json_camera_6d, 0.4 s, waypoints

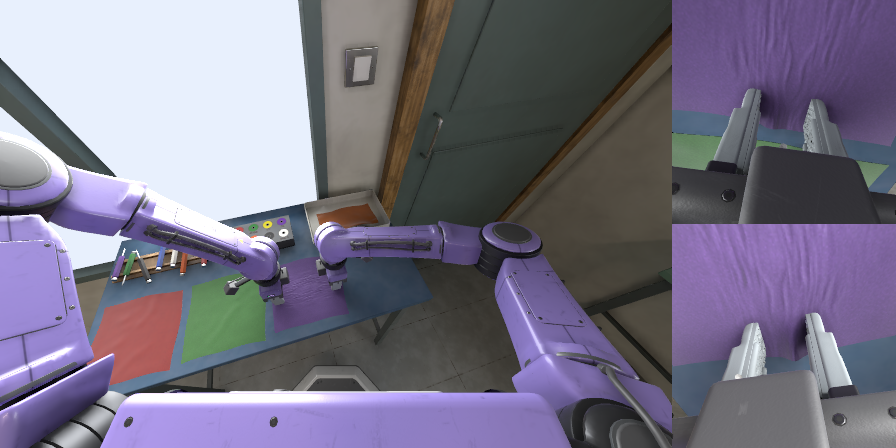R -6 168 680, 0 62 79, -26 -76 59, 35. L -169 202 653, 0 62 79, 26 76 -59, 38. Base. Head 0 52. Camera 652, 0 -62 -79
{"right": {"position": [-0.006, 0.168, 0.680], "rotation": [-0.966, 0.204, -0.158, -0.258, -0.761, 0.595], "gripper": 0.035}, "left": {"position": [-0.169, 0.202, 0.653], "rotation": [0.966, -0.201, 0.161, 0.258, 0.761, -0.595], "gripper": 0.038}, "base": [0.000, 0.000, 0.000], "head": [0.000, 0.908]}

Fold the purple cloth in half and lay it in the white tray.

{"right": {"position": [-0.005, 0.169, 0.683], "rotation": [-0.966, 0.205, -0.158, -0.259, -0.767, 0.588], "gripper": 0.038}, "left": {"position": [-0.169, 0.204, 0.656], "rotation": [0.967, -0.200, 0.161, 0.256, 0.764, -0.592], "gripper": 0.037}, "base": [0.000, 0.000, 0.001], "head": [-0.003, 0.910]}
